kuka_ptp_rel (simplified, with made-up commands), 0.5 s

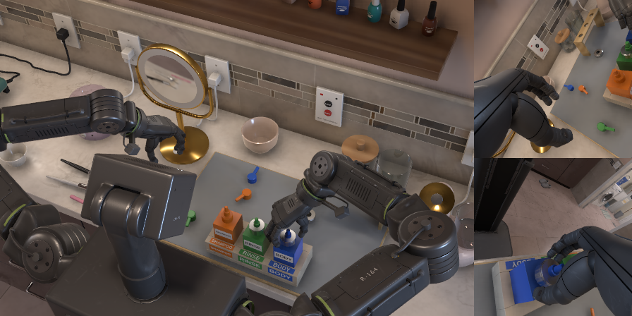R joints 95 35 -109 97 131 -66 -87, 423 -70 990, 0 1 -100, -70 72 1, 44, tips 13 11 105, 20 68 105, 6 67 106, -9 34 55, -18 32 50. L joints 134 75 -122 133 87 -58 30, 424 218 1130, 0 0 -100, -86 50 0, 44, tips 13 -11 105, 20 -67 106, 5 -67 105, -8 -34 56, -18 -33 49. Torso joints 776. Base. Camera -331 -415 2192, 57 34 -75, 46 -89 -6

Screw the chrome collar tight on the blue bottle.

R: PTP_REL {A1 0.03, A2 0.62, A3 -0.05, A4 0.49, A5 -0.07, A6 1.33, A7 1.89}
R: GRIP(28.1)
R: SET_thumb({thumb_x -0.4, thumb_y 8.6, thumb_z 0.1})
R: SET_index({index_x -0.5, index_y -8.9, index_z 0.1})
R: SET_middle({middle_x 0.0, middle_y -10.4, middle_z 0.1})
L: PTP_REL {A1 0.01, A2 -0.04, A3 0.01, A4 0.03, A5 -0.02, A6 -0.01, A7 0.07}
L: GRIP(44.3)
